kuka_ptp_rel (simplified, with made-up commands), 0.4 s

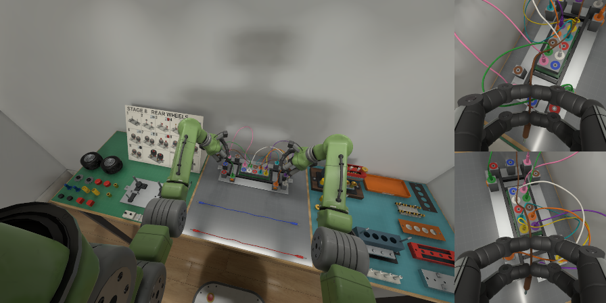R joints 6 5 58 45 68 -113 50, 631 -126 1014, 27 48 -83, 95 -28 15, 0, tips 18 -5 132, 18 6 132, -18 6 132, -18 -7 131. L joints 7 6 54 47 61 -104 50, 654 142 1002, 37 -44 -82, -90 -40 -19, 0, tips 18 6 132, 18 -5 133, -18 -7 132, -18 6 132. Torso joints 793. Base. Camera 111 16 1638, 65 14 -75, 21 -98 0

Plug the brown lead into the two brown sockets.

R: PTP_REL {A1 -0.67, A2 2.18, A3 -4.45, A4 -1.04, A5 5.06, A6 13.66, A7 -0.37}
L: PTP_REL {A1 1.09, A2 5.71, A3 -5.64, A4 -3.66, A5 5.39, A6 12.86, A7 -0.28}
L: SET_thumb({thumb_x 0.0, thumb_y -4.1, thumb_z -3.0})
L: SET_index({index_x 0.0, index_y 5.5, index_z -4.6})
L: SET_middle({middle_x 0.0, middle_y 5.7, middle_z -4.6})
L: SET_ring({ring_x 0.0, ring_y -5.0, ring_z -4.6})
